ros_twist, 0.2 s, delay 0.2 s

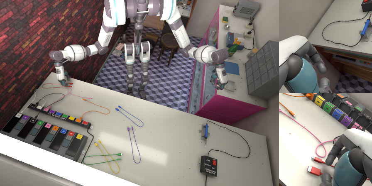R 234 -715 25, 2 9 -100, 96 -26 -1, 9, tips 24 37 133, 26 79 135, 8 54 93. L 621 482 202, 0 1 -100, -94 -34 -1, 2, tips 24 -42 133, 27 -75 135, 9 -54 93. Base. Camera 1068 -282 1102, -48 15 -86, 22 97 5

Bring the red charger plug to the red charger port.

right_twist: {linear: {x: -0.002, y: 0.009, z: -0.037}, angular: {x: 0.00, y: 0.00, z: 0.00}}
right_gripper: {position: 0.009}
right_thumb: {thumb_x: 0.000, thumb_y: 0.000, thumb_z: 0.000}
right_index: {index_x: 0.000, index_y: 0.000, index_z: 0.000}
right_middle: {middle_x: 0.000, middle_y: 0.000, middle_z: 0.000}
left_twist: {linear: {x: 0.000, y: 0.000, z: 0.000}, angular: {x: 0.00, y: 0.00, z: 0.00}}
left_gripper: {position: 0.003}
left_thumb: {thumb_x: 0.000, thumb_y: 0.000, thumb_z: 0.000}
left_index: {index_x: 0.000, index_y: 0.000, index_z: 0.000}
left_middle: {middle_x: 0.000, middle_y: 0.000, middle_z: 0.000}
cmd_vel: {linear: {x: 0.000, y: 0.000}, angular: {z: 0.00}}
